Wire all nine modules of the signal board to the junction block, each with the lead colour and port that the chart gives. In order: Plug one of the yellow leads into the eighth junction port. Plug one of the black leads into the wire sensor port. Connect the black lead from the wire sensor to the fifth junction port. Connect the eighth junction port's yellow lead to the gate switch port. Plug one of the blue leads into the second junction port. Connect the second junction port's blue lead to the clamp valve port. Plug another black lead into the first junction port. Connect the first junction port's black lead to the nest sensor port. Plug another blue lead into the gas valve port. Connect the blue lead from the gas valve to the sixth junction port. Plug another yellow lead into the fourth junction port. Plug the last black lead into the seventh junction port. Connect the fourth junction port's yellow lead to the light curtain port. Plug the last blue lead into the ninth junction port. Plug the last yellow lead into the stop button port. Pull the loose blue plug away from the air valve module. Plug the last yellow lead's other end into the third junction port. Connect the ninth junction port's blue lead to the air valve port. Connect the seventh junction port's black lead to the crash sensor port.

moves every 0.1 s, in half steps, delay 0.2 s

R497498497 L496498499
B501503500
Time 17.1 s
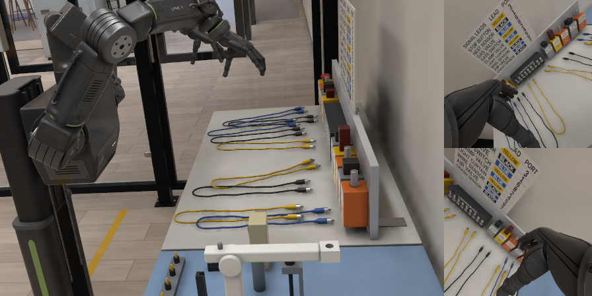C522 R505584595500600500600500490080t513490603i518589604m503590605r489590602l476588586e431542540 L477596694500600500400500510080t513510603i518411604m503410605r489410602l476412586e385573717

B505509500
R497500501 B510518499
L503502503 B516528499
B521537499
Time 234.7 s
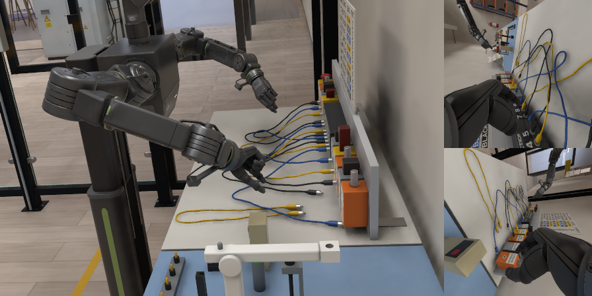C522 R508627512563577494512497599019t513518604i513561606m506537562r492534555l482533550e413565508 L531640676562577488515503599019t513482605i513439605m506463562r492467555l482467550e460590760

L489516358500500498500
L487516359500502498500
L485518359
L485518359498502498500
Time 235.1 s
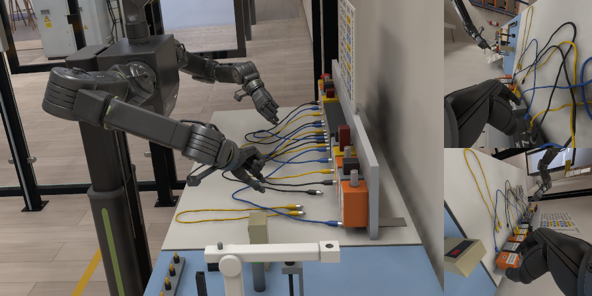C522 R508627512563577494512497599019t513518604i513561606m506537562r492534555l482533550e413565508 L529643653563577489515503599019t513482605i513439605m506463562r492467555l482467550e472617748

L483520359498504498500
L486520361
L484520361
L486520361
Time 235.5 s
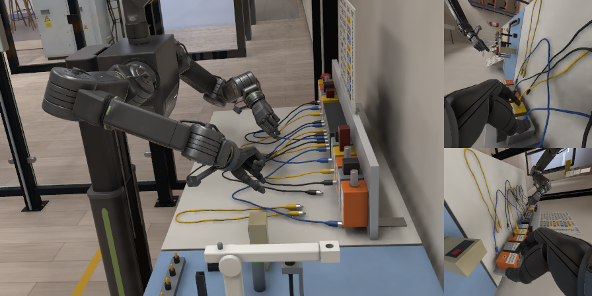C522 R508627512563577494512497599019t513518604i513561606m506537562r492534555l482533550e413564508 L528646630563577487516503599019t513482605i513439605m506463562r492467555l482467550e482634727

L484520361500504500500
L486522361
L484522361
L486522361
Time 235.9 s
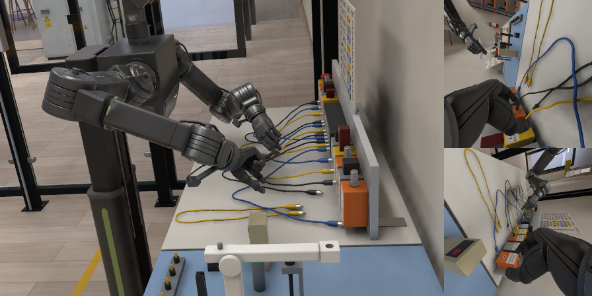C522 R508627512564577494512497599019t513518604i513561606m506537562r492534555l482533550e413564508 L526650607563577487517503598019t513482605i513439605m506463562r492467555l482467550e488642705

L486524363500504498500
L487536371
L489548387
L493558420e499492440
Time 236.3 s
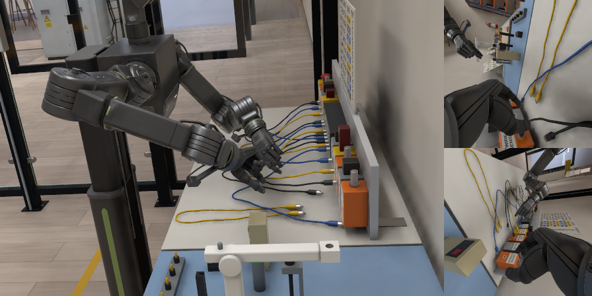C522 R508627512564577494512497599019t513518604i513561606m506537562r492534555l482533550e413564508 L524653584563577486518502598019t513482605i513439605m506463562r492467555l482467550e490644683

L497558456498502500500e501494472
L502546486
L502530498
L500516502
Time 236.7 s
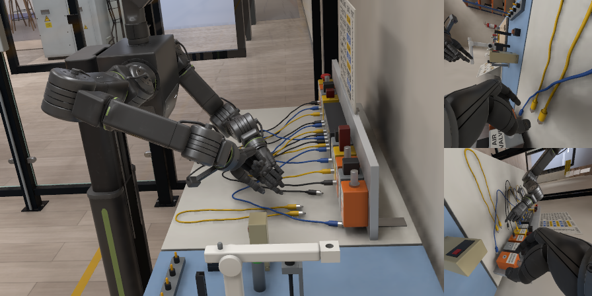C522 R507627512564577495512497599019t513518604i513561606m506537562r492534555l482533550e413564508 L523662570563576486519502598019t513482605i513439605m506463562r492467555l482467550e489643671

hold
hold
hold
hold
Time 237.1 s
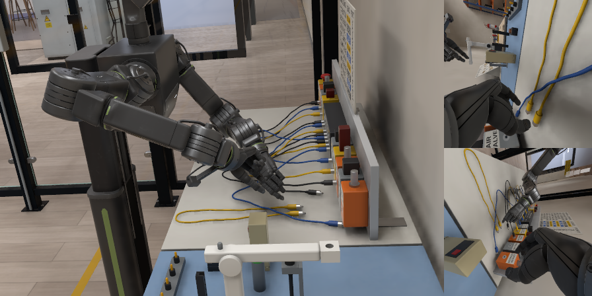C522 R507627512564577495512497599019t513518604i513561606m506537562r492534555l482533550e413564508 L523665570563577485519503598019t513482605i513439605m506463562r492467555l482467550e489643671

hold
hold
L498498504
hold
hold
L498498504
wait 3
L500512502t500495500i500504500
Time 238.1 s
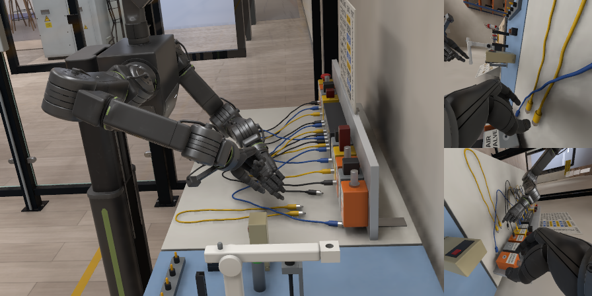C522 R508627512564577495512497599019t513518604i513561606m506537562r492534555l482533550e413564508 L523665570563577485519503598019t513482605i513439605m506463562r492467555l482467550e489643671

L502526502500502500500
L504540502t500495500i500504500
L504544502t500495500i500504500
L502544502i500504500
L500538502t500496500i500504500
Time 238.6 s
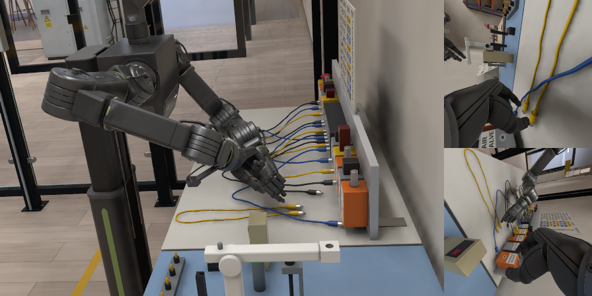C522 R508627512564577495512497599019t513518604i513561606m506537562r492534555l482533550e413564508 L524668570563577485520503598012t513478605i513442605m506463562r492467555l482467550e488644672

L498524502t499496500i500504500
L498512502t499496500i500504500
Lt499495500i500504500
Lt500495500i500505500
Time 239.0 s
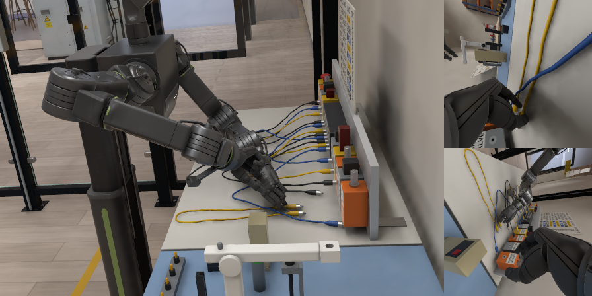C522 R508627512564577495512497599019t513518604i513561606m506537562r492534555l482533550e413564508 L524675570562577485520503598006t513473605i513447605m506463562r492467555l482467550e487645672

Lt501495500i500505500
Lt501494500i501505500
Lt501498499i500504499
Lt501492497i501508497m500500499l500500499
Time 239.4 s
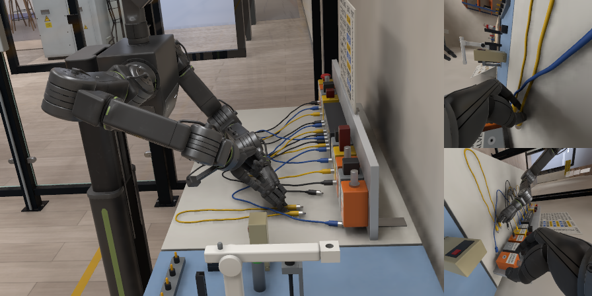C522 R507627512564577495512497599019t513518604i513561606m506537562r492534555l482533550e413564508 L524675570562577485520503598000t512469605i513451606m506463562r492467555l482467550e487645672

Lt502486495i502514495m500500497r500500498l500500498
Lt502483494i503517494
L500490504500496498500m500500497r500500497l501500498
L503472506499492494500m500500497l501500498
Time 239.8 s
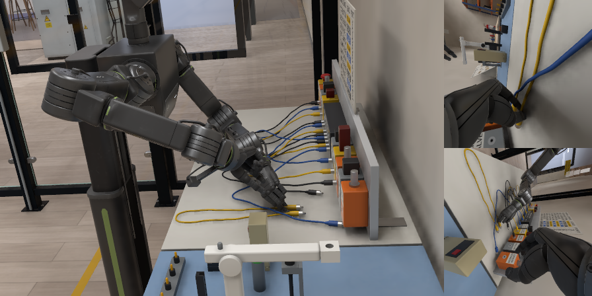C522 R508627512564577495512497599019t513518604i513561606m506537562r492534555l482533550e413564508 L524675570562577485520503598000t512467605i513452606m506463561r492467555l482467549e487645672

L505452507499486490500t502486495i503514495r500500498e512492499
L506436513498480486500t501490497i501509497m500500497r500500498l500500498e514490500
L509426529498476484500t501492497i501508497r500500498l500500498
L516422548498472484500m500500498r500499498
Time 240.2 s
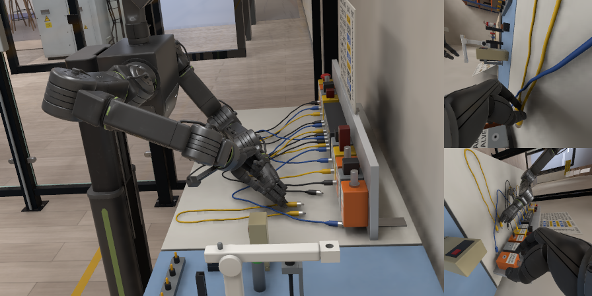C522 R508627512564577495512497599019t513518604i513561606m506537562r492534555l482533550e413564508 L525672571565575487517503599000t512467605i514453606m506463557r492467552l483467547e487645672

L520422568500470484500t501490497i501510497l500499499
L524426580500468486500t502489496i502511496m500500499l500499499
L524432588500468486500t502487496i502512495m500499498r499499499
L523438594500468486500t502486495i502513495r499499498l500499499
